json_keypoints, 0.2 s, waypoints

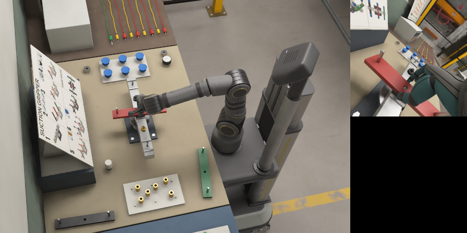R 419 -113 935, 12 -2 -99, -3 -100 2, 17, tips 15 19 104, 12 60 105, 6 37 53. Base. Camera 609 973 2491, -17 -54 -82, -97 24 5
{"arm": {"points": [405.1, -110.0, 1054.3, 419.6, -94.1, 934.8, 418.6, -131.5, 935.5], "thumb": [14.7, 18.7, 104.4], "index": [12.5, 60.2, 105.2], "middle": [5.5, 37.4, 53.1]}, "base": [0.0, 0.0, 0.000]}

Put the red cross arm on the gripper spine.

{"arm": {"points": [404.3, -110.1, 1049.0, 419.8, -101.6, 929.8, 419.4, -123.5, 930.2], "thumb": [18.5, 56.8, 86.3], "index": [19.0, 21.2, 85.2], "middle": [5.5, 37.5, 53.1]}, "base": [0.8, -0.6, 0.000]}
